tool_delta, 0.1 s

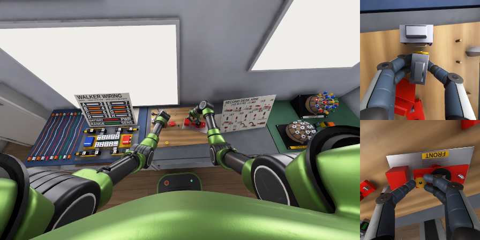R 114 891 490, 1 100 -2, 97 -2 -23, 15, tips 0 -17 145, 12 15 146, -12 15 146. L -184 939 512, -34 94 3, 10 0 99, 13, tips 0 15 144, 12 -15 146, -12 -15 146. Base. Camera 1703, 0 87 49, 100 0 0

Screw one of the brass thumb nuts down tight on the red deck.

R501500500502501569485t500506499i500498500m500501500 L500500500500500500488t500473486i500528486m500528485 B500500500
